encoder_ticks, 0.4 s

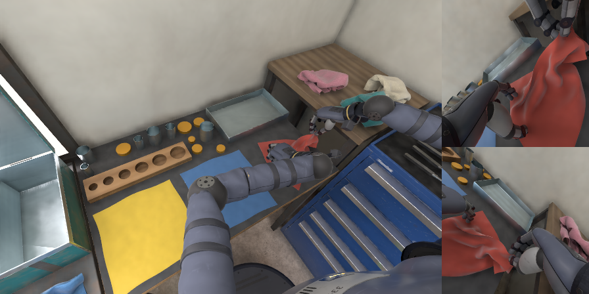R joints 80 76 -84 110 74 -52 19, 530 -340 96, 1 -2 -100, 94 33 0, 0, tips 17 42 123, 23 55 125, 6 52 124, -10 43 56, -22 42 51. L joints 67 -12 -90 84 23 -98 95, 487 -176 20, 13 1 -99, -99 -8 -13, 64, tips 15 -7 124, 23 -87 125, 6 -86 126, -10 -40 66, -22 -40 59. Torso joints 617. Base. Camera 170 213 665, 55 -26 -80, -33 -94 8
2959,2916,1098,3301,2894,1451,2260,0,17,42,123,23,55,125,6,52,124,-10,43,56,-22,42,51,2815,1916,1027,3000,2309,934,3130,64,15,-7,124,23,-87,125,6,-86,126,-10,-40,66,-22,-40,59,617,0,0,2048

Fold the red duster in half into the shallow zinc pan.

2954,2921,1097,3288,2914,1462,2250,0,17,54,118,22,47,122,6,47,121,-10,43,57,-22,42,51,2805,1916,1060,2966,2359,952,3092,70,13,-1,124,24,-87,126,6,-86,126,-10,-40,65,-22,-40,59,617,0,0,2048
